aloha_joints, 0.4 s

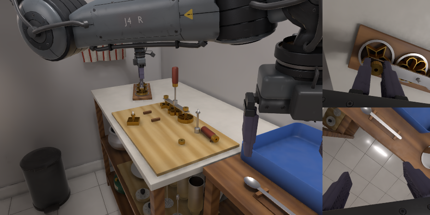R joints 20 1 21 82 14 -99 72, 530 -377 237, 9 13 -99, 96 -28 5, 94. L joints 45 67 -126 48 -12 25 -66, 225 715 78, 1 0 -100, 26 -97 0, 22. Torso joints 657. Base. Camera 347 -641 417, 0 92 -38, 100 -1 -3
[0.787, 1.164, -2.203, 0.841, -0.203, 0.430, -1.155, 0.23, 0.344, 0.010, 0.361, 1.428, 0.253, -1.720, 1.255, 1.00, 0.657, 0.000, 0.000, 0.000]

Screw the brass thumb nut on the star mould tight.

[0.778, 1.160, -2.203, 0.838, -0.195, 0.429, -1.157, 0.39, 0.345, 0.009, 0.361, 1.428, 0.253, -1.721, 1.256, 1.00, 0.657, 0.000, 0.000, 0.000]
